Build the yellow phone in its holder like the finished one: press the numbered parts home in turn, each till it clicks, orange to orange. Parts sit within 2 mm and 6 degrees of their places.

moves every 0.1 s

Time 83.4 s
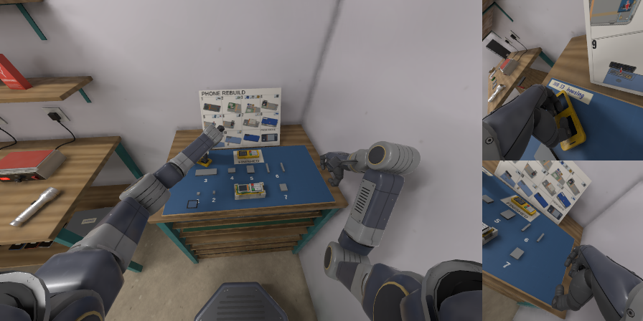C547 R580610341499600500491500600025t516519607i516575607m506543574r490540566l479539559e574622274 L452642390500600500589500455005t517467607i518439608m506457574r490460566l479461560e440589307

Lt500499500i501505500
Lt500502499i500501499
Lt500499498i500502498m500500499r500500499l500500499
Lt501498498i501503498m500500497r500500497l500500497
Lt501497499i501504498
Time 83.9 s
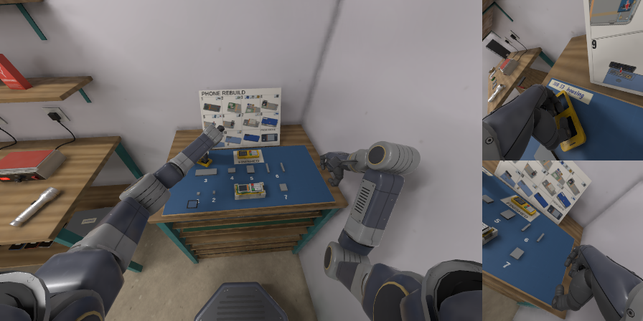C547 R580610341499600500491500600025t516519607i516575607m506543574r490540566l479539559e574622274 L452642390500600500589500455004t517468606i518442607m506457573r490460565l478461559e440589307

Lm500500497r500500497l501500497
L500496499t500497499m500500497r500500497l501499498
L500491499m500500497
L502484497501503500500m500500497r500499498l500499498
L507478493500509500500e485499497
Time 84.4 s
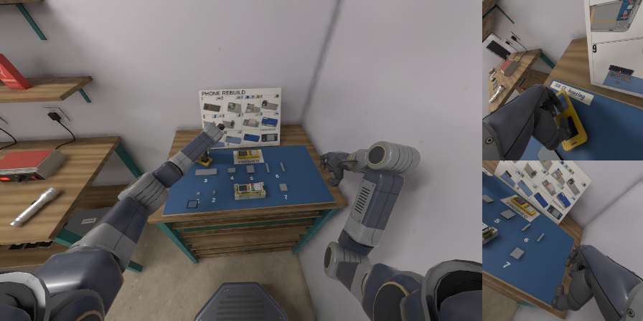C547 R580610341499600500491500600025t516519607i516575607m506543574r490540566l479539559e574622274 L452639390500600500589500454003t518467607i519442608m506456568r490459561l479460555e439589307

L514481487500519500500e478504493
L522489481500529500500e474512486
L528495477500535500500e475516483
L530496475500537500500e477515483
L530496476500537500500e479511484
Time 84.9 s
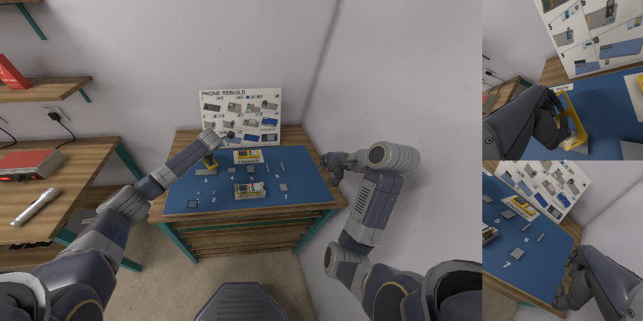C547 R580610341499600500491500600025t516519607i516575607m506543574r490540566l479539559e574622275 L463633382499600501558501418003t518467607i519442608m506456567r490459560l479459554e426594299

L529496477499537499500
L529497476499537499500
L529496476500537500500
L529496476500537500500e488500493
L529496477500537500500e489496496
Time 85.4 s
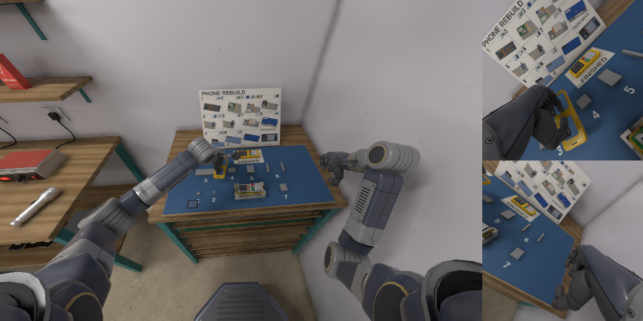C547 R580610342499600500491500600025t516519607i516575607m506543574r490540566l479539559e574622275 L482631368499600500484500401003t518467607i519442608m506456567r490459560l479459554e418598293

L529496477500537499500e493495499
L529496477499537499500
L529496477500537500500
L529496477500537500500
L529496477500537500500
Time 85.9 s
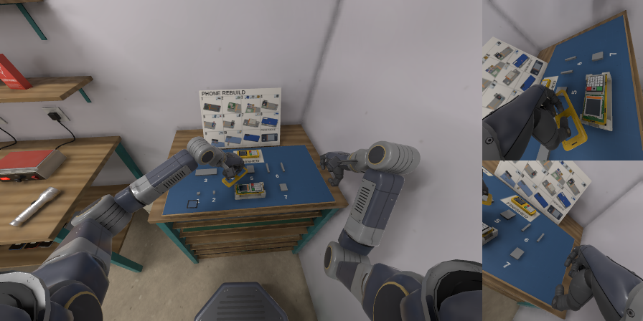C547 R580610342500600500491500600025t516519607i516575607m506543574r490540566l479539559e574622275 L496629357499600501428500430003t518467607i519442608m506456567r490459560l479459554e416595294

L529496477500537500500
L527498478500534500500e515492514
L523499481500529499500e516493513
L516502487499521499500
L507506493500511500500
